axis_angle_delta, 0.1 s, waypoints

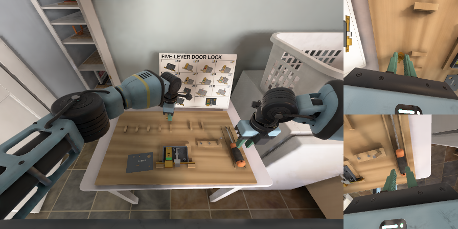R 433 -276 850, 0 0 -100, 1 -100 0, 26. L 624 7 791, 0 0 -100, -99 16 0, 17. Base. Head 0 48. Camera 204 0 1276, 67 0 -74, 0 -100 0

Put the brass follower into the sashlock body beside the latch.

right position: 0.0 0.1 0.1; rotation: 0.45 0.32 0.83 0.6
left position: -0.7 -0.2 2.0; rotation: -0.69 0.14 -0.71 0.7; gripper: 0.9
base: 0.0 0.1 0.0
head: 1.0 -0.1
